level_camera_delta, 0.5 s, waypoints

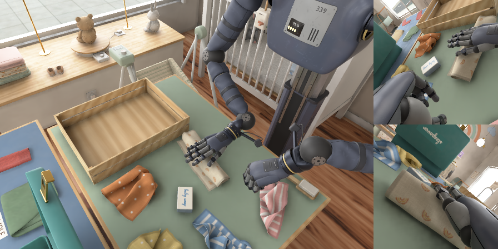R 102 817 575, -40 87 -29, -72 -49 -49, 31, tips 57 103 76, 27 143 96, 4 154 102, -18 145 97, -40 122 86. L 233 697 419, 0 100 0, 100 0 -5, 13, tips 15 -27 124, 15 -67 125, 6 -43 74, -10 -40 66, -21 -39 59. Base. Camera 1604, 2 72 69, 100 -3 0

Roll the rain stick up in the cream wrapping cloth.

R478502484502500500501t501498502i500501500m501499500r500499500l499502497 L499500499500500500499t500501500i500501500m500500500r500500500l500500500 B500500500
